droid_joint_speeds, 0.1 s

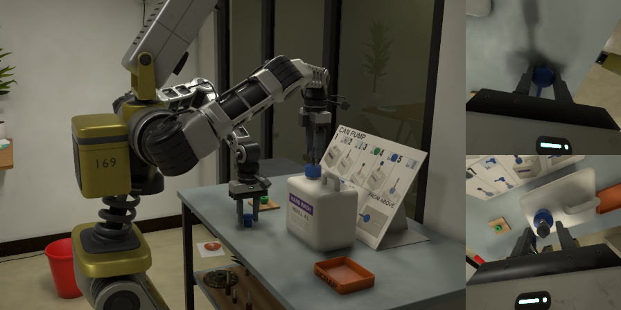R joints 117 -7 -125 51 -45 82 51, 529 24 250, 0 0 -100, -10 -99 0, 48. L joints 98 34 -126 113 -96 59 -12, 374 139 27, 0 0 -100, -100 0 0, 39. Torso joints 391. Base. Camera -209 -1184 612, 36 90 -26, 93 -38 -1

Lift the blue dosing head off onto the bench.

[0.00, 0.00, 0.00, 0.00, 0.00, 0.00, 0.00, 0.84, 0.00, 0.00, 0.00, 0.00, 0.00, 0.00, 0.00, 0.48, 0.000, 0.000, 0.000, 0.00]
